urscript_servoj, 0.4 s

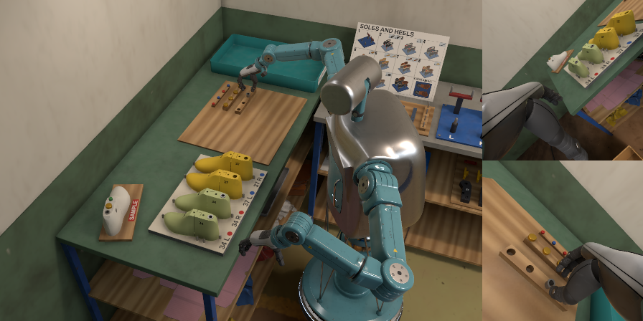R joints 91 102 -96 79 92 -38 6, 384 -714 873, 0 0 -100, 88 -47 0, 29, tips 16 25 124, 24 69 125, 6 69 125. L joints 32 79 -3 121 89 -74 4, 449 350 997, 0 0 -100, -87 50 0, 96, tips 15 12 123, 21 -106 124, 4 -106 125. Torso joints 236. Base. Camera 570 1283 2246, -5 -74 -67, -100 10 -3
servoj([1.5913, 1.7879, -1.6787, 1.3782, 1.5988, -0.6647, 0.1047]) # right
rq_move(178) # right
set_thumb([0.016, 0.025, 0.124]) # right
set_index([0.024, 0.069, 0.125]) # right
set_middle([0.006, 0.069, 0.125]) # right
servoj([0.5624, 1.3861, -0.0528, 2.1202, 1.5493, -1.2913, 0.0686]) # left
rq_move(0) # left
set_thumb([0.015, 0.012, 0.123]) # left
set_index([0.021, -0.106, 0.124]) # left
set_middle([0.004, -0.106, 0.125]) # left
set_torso([0.236])
set_base([0.000, 0.000, 0.0000])

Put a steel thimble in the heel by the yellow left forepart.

servoj([1.5594, 1.7575, -1.7523, 1.3482, 1.6488, -0.5652, 0.0794]) # right
rq_move(177) # right
set_middle([0.006, 0.068, 0.125]) # right
